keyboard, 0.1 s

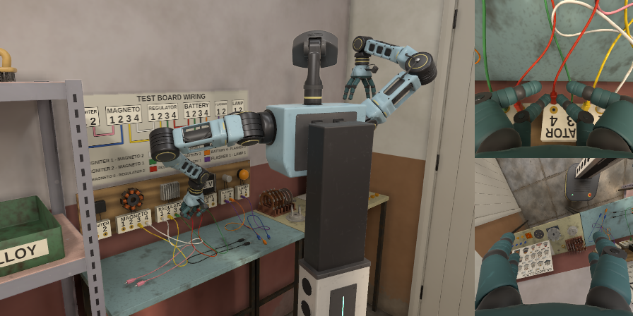R 540 67 1531, 0 100 0, -93 0 -38, 112, tips 19 -66 131, 19 66 131, -19 66 131, -19 -66 131. L -208 571 1393, -22 94 27, -78 0 -63, 29, tips 19 23 109, 19 -23 109, -19 -11 133, -19 11 133. Base. Camera 692, 0 22 98, 100 1 0

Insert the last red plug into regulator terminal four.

L> a2 w2
